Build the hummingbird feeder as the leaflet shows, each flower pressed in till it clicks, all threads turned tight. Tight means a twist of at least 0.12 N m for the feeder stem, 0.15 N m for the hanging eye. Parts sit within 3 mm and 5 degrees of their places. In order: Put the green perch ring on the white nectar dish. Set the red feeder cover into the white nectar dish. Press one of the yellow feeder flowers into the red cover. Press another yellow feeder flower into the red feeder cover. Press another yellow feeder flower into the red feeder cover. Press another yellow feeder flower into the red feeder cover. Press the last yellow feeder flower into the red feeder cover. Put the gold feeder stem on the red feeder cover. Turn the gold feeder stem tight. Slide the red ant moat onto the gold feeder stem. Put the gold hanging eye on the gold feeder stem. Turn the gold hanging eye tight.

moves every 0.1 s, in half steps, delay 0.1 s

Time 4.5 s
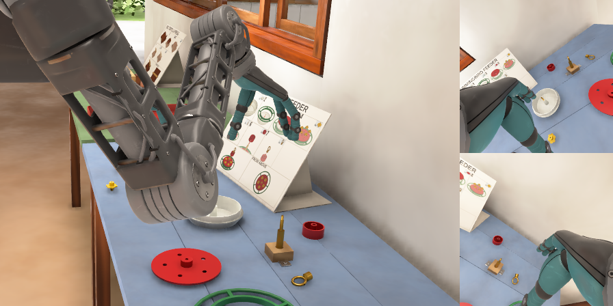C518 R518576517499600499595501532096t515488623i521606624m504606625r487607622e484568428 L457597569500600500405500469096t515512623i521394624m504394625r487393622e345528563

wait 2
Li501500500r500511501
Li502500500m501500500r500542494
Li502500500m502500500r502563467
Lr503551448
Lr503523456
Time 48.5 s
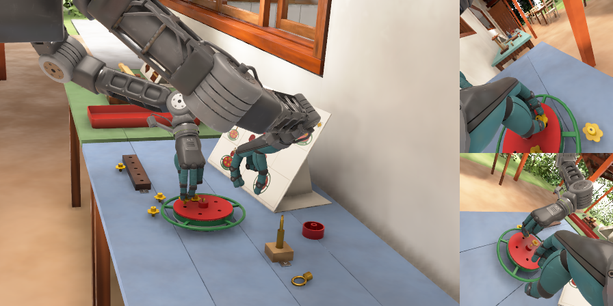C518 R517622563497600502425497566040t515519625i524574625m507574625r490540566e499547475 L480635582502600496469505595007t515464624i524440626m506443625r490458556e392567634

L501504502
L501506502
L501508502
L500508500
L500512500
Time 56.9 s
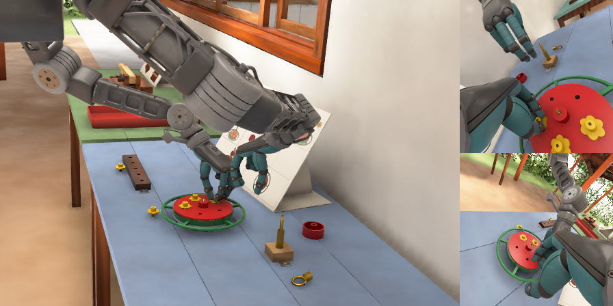C518 R517622564497600502425497566040t515519625i524574625m507574625r490540566e499547475 L500640592505600497411506545005t514467625i523448625m506445624r490457556e391572623

L498498501500500500500t500499500i500499500m500500501
L500484500t500503500i500498500m500498500
L498470504t500505500i500496500m500496500
L478464522500508500500t500511500i501487500m500489499r500501502
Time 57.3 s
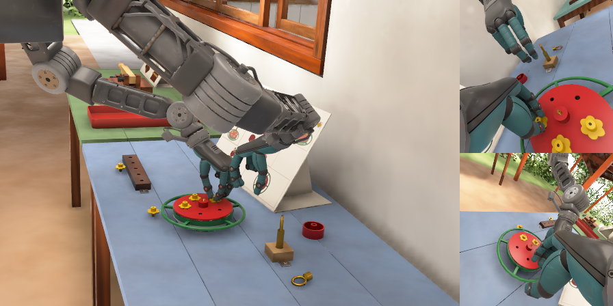C518 R517622563497600502425497566040t515519625i524574625m507574625r490540566e499547475 L499639592505600497411506545008t514467625i524446625m506444625r490457556e391572624

L456470543500514500500i500485500m500488500r500501505
L434486565500520500500t501505500r500501505
L425500573500522500500r500501505
L422508575500524500500m501499501r500501505
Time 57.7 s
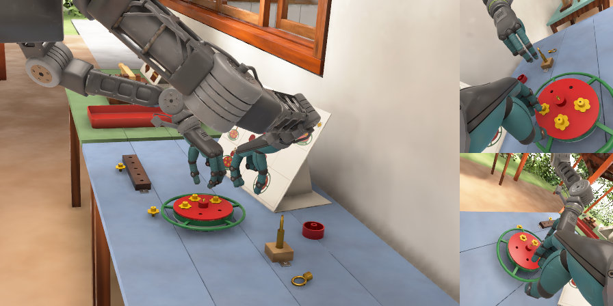C518 R517622563497600502425497566040t515519625i524574625m507574625r490540566e499547475 L490634602505600497416506554031t515477625i523431625m506431625r490458561e384570633

L422508575500524500500r500501504
L422508575500524500500r500501503
L423508577499524503500
L423510577499524503500
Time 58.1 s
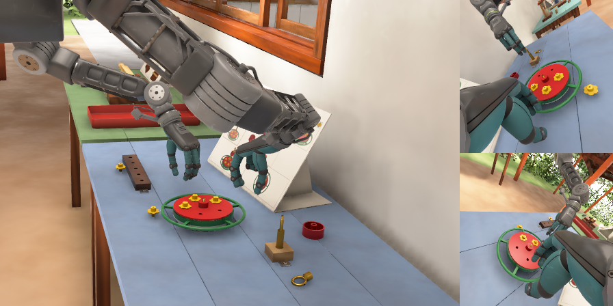C518 R517622563497600502425497566040t515519625i524574625m507574625r490540566e499547475 L476635615505600497425506566031t515477625i523430625m507431626r490459565e371565644

L423508577501522502500
L420510576500522500500
L420508576500524500500
L422508575501524502500
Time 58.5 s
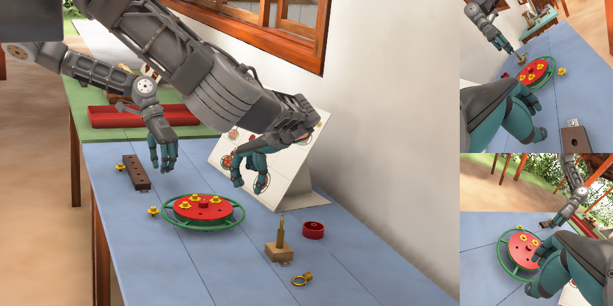C518 R517622563497600502425496566040t515519625i524574625m507574625r490540566e499547475 L460636630504600496437505577031t515477625i523430625m507431626r490460566e362559651

L422508575501524502500
L422508575501524502500
L420508576500524500500
L422508575501524502500
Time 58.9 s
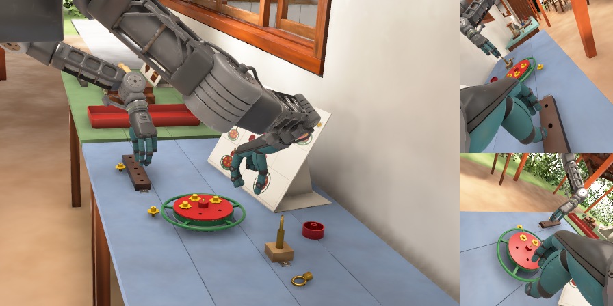C518 R517622563497600502425497566040t515519625i524574625m507574625r490540566e499547475 L444638646503600496451505587031t515477625i523430625m507431626r490460566e354553655

L426508571499524503500
L446506554501518502500
L467504534500512500500
L482502516500508500500
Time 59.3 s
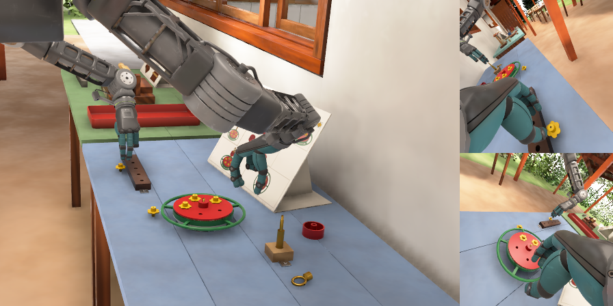C518 R517622564497600502425497566040t515519625i524574625m507574625r490540566e499547475 L428639660502600496466504594031t515477625i523430625m507431626r490460566e351550658

L492500507
L497500502501502502500
hold
hold
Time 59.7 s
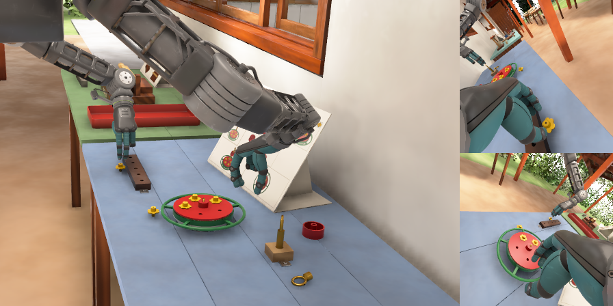C518 R517622563497600502425497566040t515519625i524574625m507574625r490540566e499547475 L426640662502600496469504595031t515477625i523430625m507431626r490460566e351549658

hold
hold
hold
L502500499
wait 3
L499514498t500494500i500503501m500506500
L496526498
L495530496i500504500m500506500
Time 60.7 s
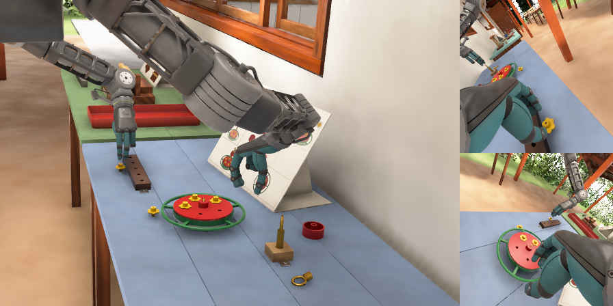C518 R517622563497600502425497566040t515519625i524574625m507574625r490540566e499547475 L427640662502600496469504595031t515476625i523430625m507431626r490460566e351550658

L496526498t500495500i500506500m500506500
L498522501t500496500i500506500m500506500
L500516500t500496500i500505500m500506500
L500508500500500500500t500495500i500506500m500506500
